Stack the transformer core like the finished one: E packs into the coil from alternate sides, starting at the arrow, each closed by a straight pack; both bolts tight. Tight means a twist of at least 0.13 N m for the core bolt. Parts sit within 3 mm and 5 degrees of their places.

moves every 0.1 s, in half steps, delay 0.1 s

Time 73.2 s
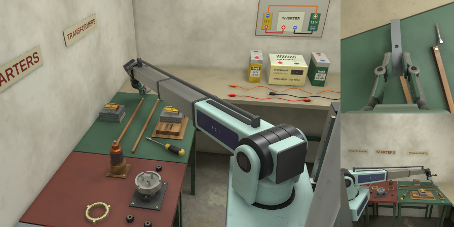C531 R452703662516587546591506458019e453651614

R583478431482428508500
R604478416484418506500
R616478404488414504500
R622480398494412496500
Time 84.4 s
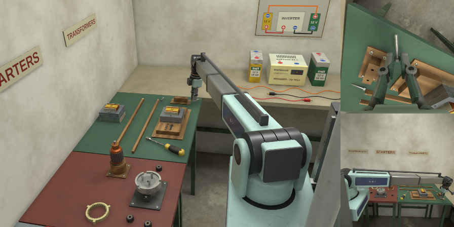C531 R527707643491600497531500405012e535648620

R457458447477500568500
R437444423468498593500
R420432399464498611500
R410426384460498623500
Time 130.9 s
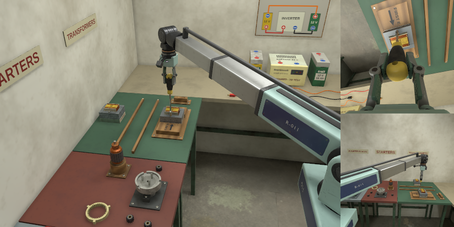C531 R493653588500600500419500559033e507599567

R502498500500660500500
R502498498500660500500
R502498498500660500500
R502498498500662500500
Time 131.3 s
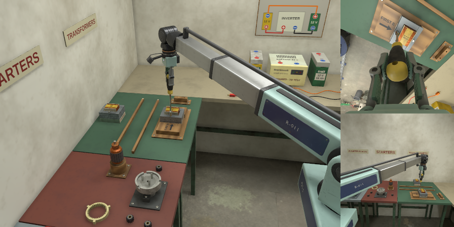C531 R494653588499600500490500599033e507599567

R502498498500662498500
R500498498500660498500
R500498498500660498500
R500498498500660498500
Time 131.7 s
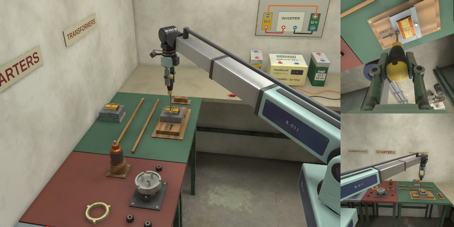C531 R493653588500600500567500574033e507599567

R500498498500660498500
R500498498500660498500
R500498498500660498500
R500498498500660498500
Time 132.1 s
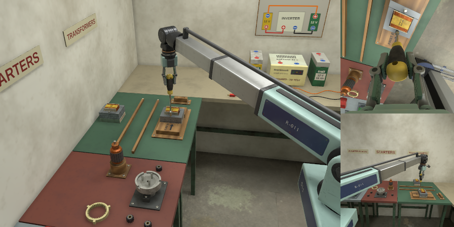C531 R493653588500600500599500510033e507599567

R500498498500660500500
R500498498500660500500
R498498500498660500500
R498498500498662498500
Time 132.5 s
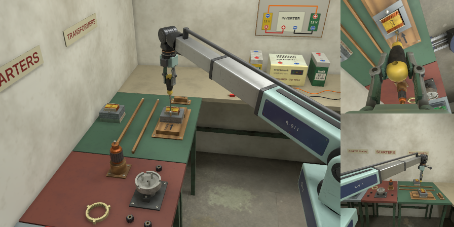C531 R493653588500600501574501433033e507599566

R498498502498662500500
R498498500498660500500
R500498500498660500500
R500498502498660500500
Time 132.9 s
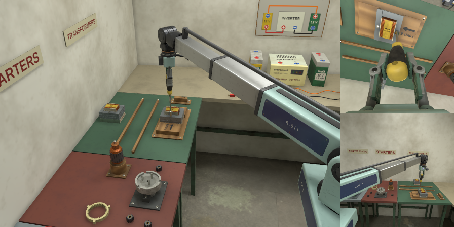C531 R493653588500600500500500400033e507599567

R500496502498652500500
R500490500500608500500
R500484500500550500500
R500484498500470500500
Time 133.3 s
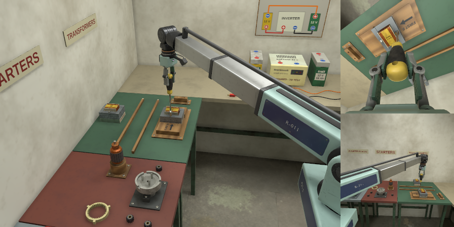C531 R493653588500600500432500427033e506599567

R500490498500406500500
R500496498500362500500
R500500498500340500500
R500500498500334500500
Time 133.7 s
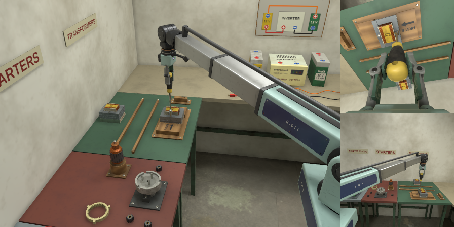C531 R493651588500600500471500404033e506598567

R502500498500330500500
R502500498500330500500
R502500498500330500500
R502500500500330500500
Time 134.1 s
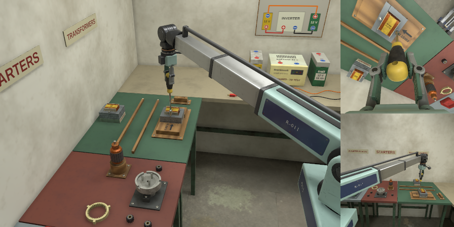C531 R493651588500600500556500417033e507598567

R502500500500330500500
R502500500500328498500
R502498500500328498500
R502498502500328498500
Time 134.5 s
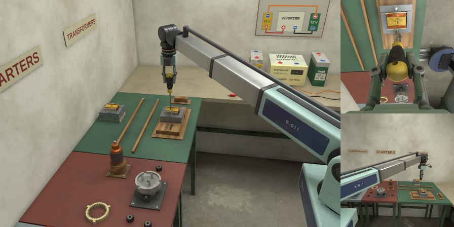C531 R493652588500600500600500491033e507598566

R502498502500328500500
R502500502500330500500
R502500502500330500500
R500500502500330500500
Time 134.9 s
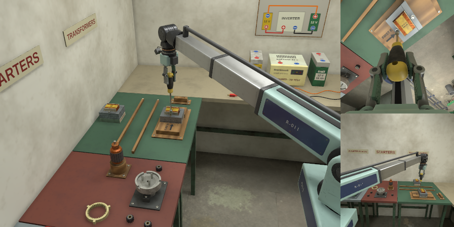C531 R494651588500600500569500572033e507598567

R500500502500328500500
R500500502500328500500
R500500502500328500500
R498500502500328500500
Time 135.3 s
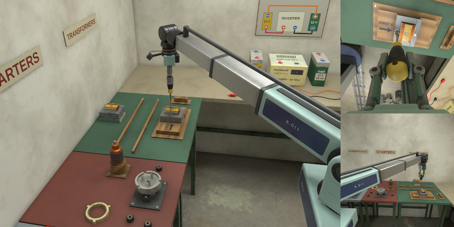C531 R494652588500600500487500599033e507598567

R498500502500328500500
R498500500500328500500
R498498500500330500500
R498498498500330500500
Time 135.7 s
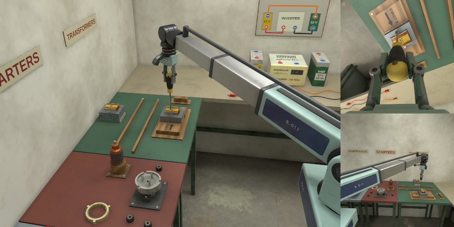C531 R493652588500600500414500552033e507598567

R498498500500338500500
R498500500500378500500
R498500500500426500500
hold
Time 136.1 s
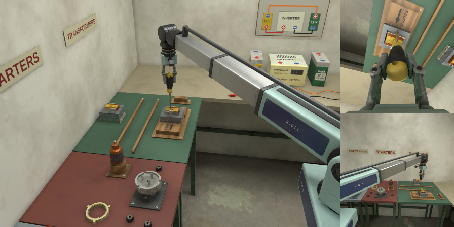C531 R493652588500600500404500473033e507598568

hold
hold
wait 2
R502502500
R502506500
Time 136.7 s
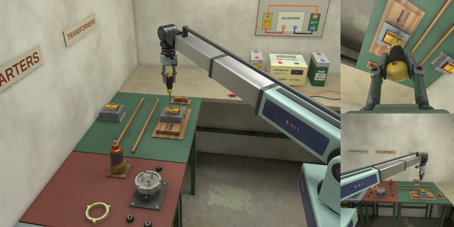C531 R493652588500600500405500468033e506598568

R502510500
R500510500
R500508500
hold
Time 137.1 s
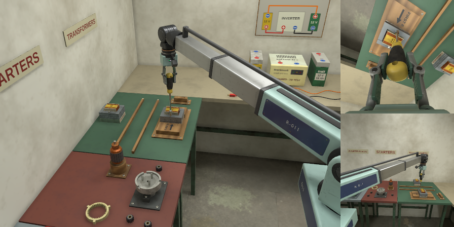C531 R493652588500600500405500468033e507598567

hold
R500508500500546500500
R500508500500592500500
R500510500500634500500
R500510500500652500500
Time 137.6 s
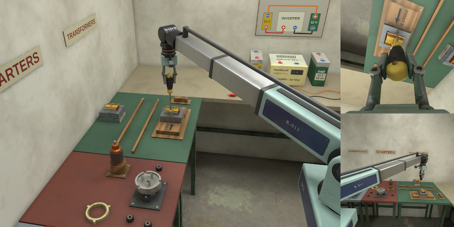C531 R493652588500600500400500501033e507598567

R500510500500658500500
R500510500500660500500
R500510500500662500500
R500510500500662500500
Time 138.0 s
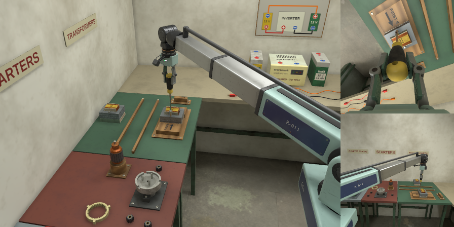C531 R493652588500600500426499567033e507599567

R500510500500662500500
R500510500500662500500
R500510500500662500500
R498510500500662500500
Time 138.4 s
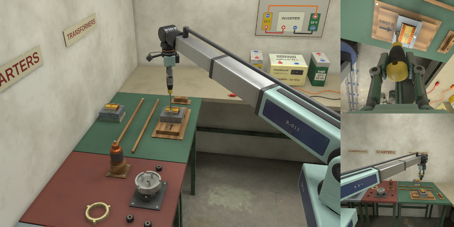C531 R493652588500600501510500599033e507599567

R498510500500662500500
R498510502500662500500
R498510502500662500500
R498510502500662500500
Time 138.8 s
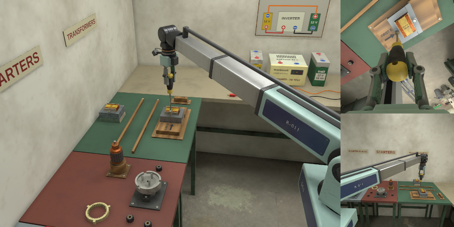C531 R493652588500600500581500559033e507599567

R498510502500662500500
R498508500500662500500
R500510500500662500500
R500510500500662500500
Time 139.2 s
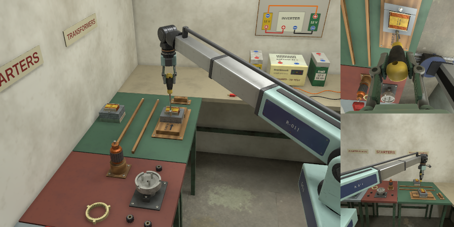C531 R493652588500600500599500489033e506599567

R500510502500662500500
R500510502500662500500
R498510502500662500500
R498508502500662500500
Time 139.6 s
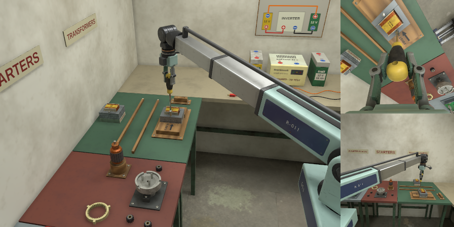C531 R493652588500600500550500413033e506599567

R500510502500662500500
R500510502500662500500
R500510502500662500500
R500508502500652500500
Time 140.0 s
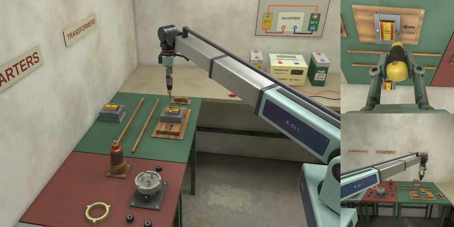C531 R493652588500600500469500405033e506599567

R500502502500608500500
R500496500500550500500
R500494500500472500500
R500494500500408500500
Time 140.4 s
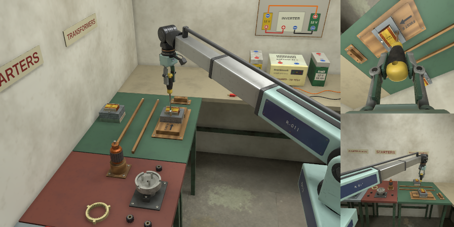C531 R493652588500600500434500424033e507598568

R500494498500362500500
R498498498500342500500
R498498498500334500500
R500500500500330500500
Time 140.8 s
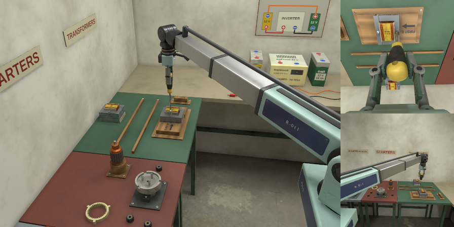C531 R493652588500600500503500400033e506598567

R500500500500330500500
R502500500500328500500
R500500498500330500500
R502500498500328500500
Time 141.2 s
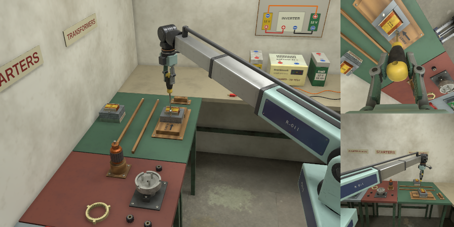C531 R493652588500600500580500440033e506598567

R500500500500328500500
R502500500500328500500
R502500500500330500500
R502500500500330500500
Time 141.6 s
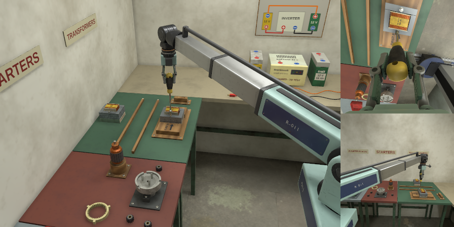C531 R493652588500600500597500525033e507598567

R500500500500330500500
R500500500500328500500
R500500502500328500500
R500498502500328500500
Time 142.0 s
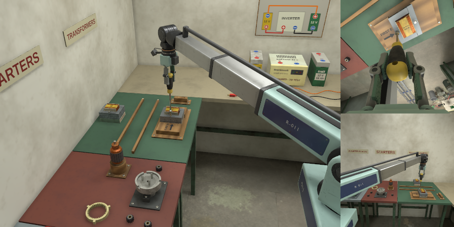C531 R493652588500600500542500591033e507598567

R500498502500328500500
R500498500500328500500
R500500500502330500500
R500500500502330500500
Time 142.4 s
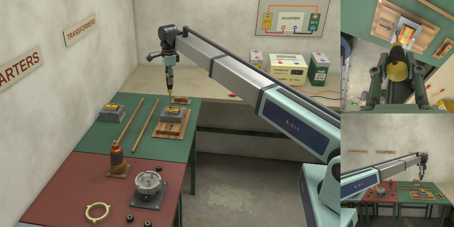C531 R493652588500600500455500589033e507598567

R500500500500330500500
R500500500500328500500
R500500500500328500500
R500500500500336500500
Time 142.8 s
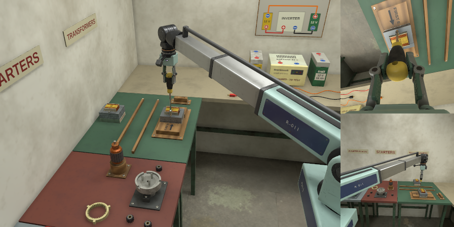C531 R493652588500600500405500532033e507598567

R500500500500378500500
hold
R498500500500468500500
hold
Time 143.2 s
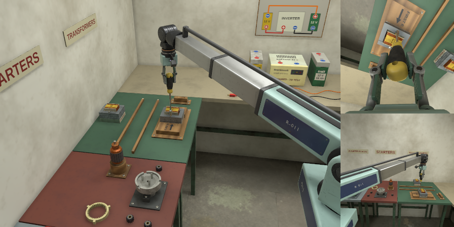C531 R493652588500600500404500471033e507598567

hold
R500498500
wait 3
R502500500
R500506500
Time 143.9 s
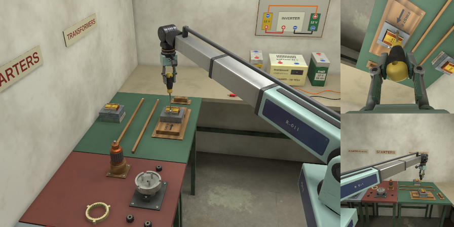C531 R493652588500600500405500468033e507598567

R500510500
R500510500
hold
hold
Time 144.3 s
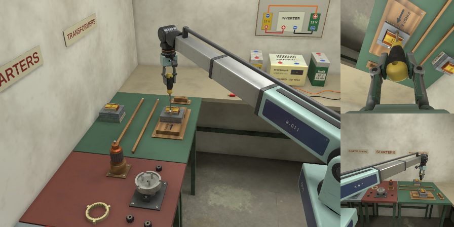C531 R493653588500600500405500468033e507599567

R500508502500546500500
R500510502500592500500
R502510502500634500500
R502510502500652500500
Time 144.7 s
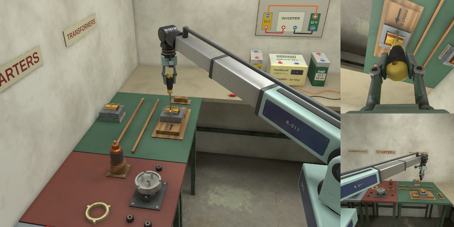C531 R493653588500600500400500501033e507599568

R502510500500658500500
R502510500500660500500
R500510500500660500500
R500510500500662500500
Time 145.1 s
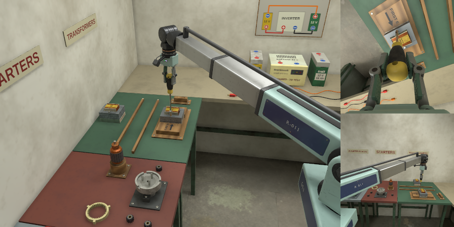C531 R494653588499600500433499574033e507599567

R500510500500662500500
R500510500500662500500
R500510500500662500500
R500510500500662500500
